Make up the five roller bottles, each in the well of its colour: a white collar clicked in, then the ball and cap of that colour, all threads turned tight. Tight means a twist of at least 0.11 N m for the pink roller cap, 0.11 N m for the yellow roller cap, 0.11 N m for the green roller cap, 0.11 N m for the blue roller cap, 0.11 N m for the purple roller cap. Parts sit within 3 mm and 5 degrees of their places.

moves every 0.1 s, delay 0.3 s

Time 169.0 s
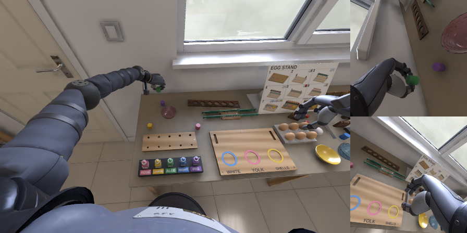C552 R610587312500600500515500599029t515525624i523569625m506569625r490540566l478539559e639549215 L471640417486590541405500468019t515470624i523434625m506437625r490457556l478458551e428568323 E509553

R500484500e500484500 L500484500e500484500
R500486500e500484500 L500485500e500485499
R500489500e500484499 L500490500e503488499
R500495500e500489499 Le504494499
hold
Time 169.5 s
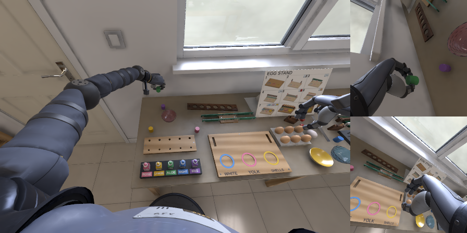C552 R609587312500600500515500599029t515525624i523569625m506569625r490540566l478539559e639548215 L471640417486590541405500468019t515470624i523434625m506437625r490457556l478458551e428568323 E509553

L500500500
hold
L499499500
L500500496
L502500487500503500500
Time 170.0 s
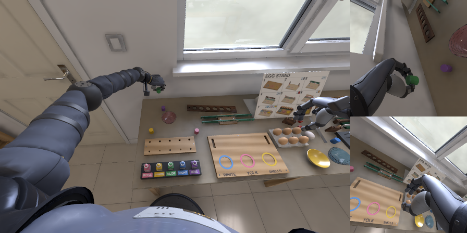C552 R609589312500600500515500599029t515525624i523569625m506569625r490540566l478539559e639548214 L471641417486590541405500468019t515470624i523434625m506437625r490457556l478458551e429569323 E509553

L504500476500507500500
L505501464500512500500
L507501455500516499500
L508501450500519499500e466495486
L508501449500521500500e471498487
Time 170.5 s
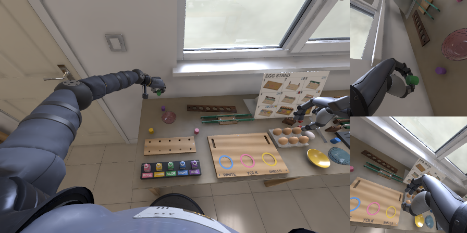C553 R609589312500600500515500599029t515525624i523569625m506569625r490540566l478539559e639548214 L473642407490590542402499478019t515470624i523434625m506437625r490457556l478458551e419567320 E509553

L508501450500523500500e475503486
L508502449499525500500e479505487
L508502450499526500500
L508503450500526500500
L508502450500526499500t501481494
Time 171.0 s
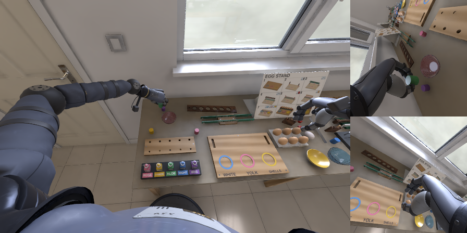C552 R609590312500600500515500599029t515525624i523569625m506569625r490540566l478539559e639548214 L478643380507590543402499518019t515470624i523434625m506438625r490457556l478458551e403567313 E509553

L509502450499527499500e493504494
L509502451499527500500e497502497
L509502451500527500500e498501498
L509502451500526500500
L508502451499526500500
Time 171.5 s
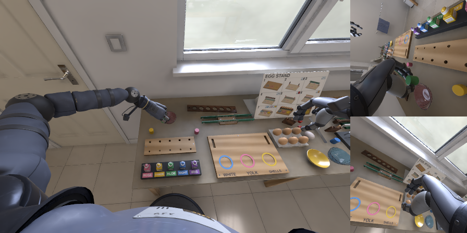C552 R610589312500600500515500599029t515525624i523569625m506569625r490540566l478539559e639548214 L484644352527590534422500563019t514470624i523434625m506437625r490457556l478458551e397569308 E509553

L508502451499525500500
L509502452499524500500e506502504
L510502452500522500500e508500506
L510502452500520500500e510502506
L509502453499518501500e510505505
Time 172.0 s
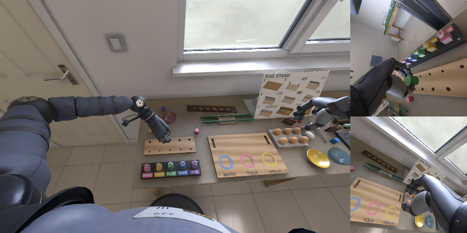C552 R609589312500600500515500599029t515525624i523569625m506569625r490540566l478539559e639548214 L489646324540590518460500592019t514470624i523434625m506437625r490457556l478458551e398571308 E509553

L508502457499515500500e510504505
L506502468500511500500
L504500480500507500500
L502500490
hold
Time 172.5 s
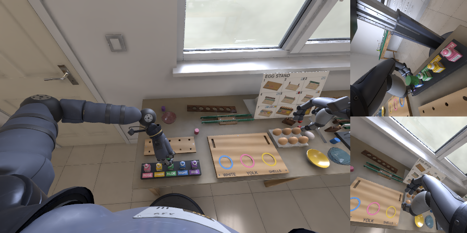C552 R609590312500600500515500599029t515525624i523569625m506569625r490540566l478539559e639548215 L494647300543590505490499600019t514470624i523435625m506437625r490457556l478458551e403572311 E509553

hold
L499506504499500501500
L498513507498500501500
L499516505498500501500
L500515502
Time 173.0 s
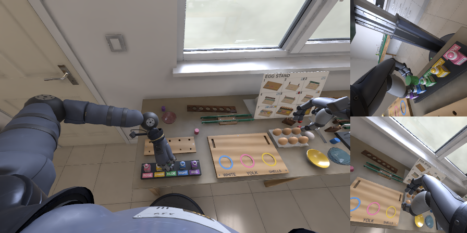C552 R609590312500600500515500599029t515525624i523569625m506569625r490540566l478539559e639548215 L494648298543590503493500600019t514470624i523435625m506437625r490457556l478458551e404573311 E509553

L500514500
L499513499
L498512499
L498509500500500501500
Lt506481494i499512496m501503498
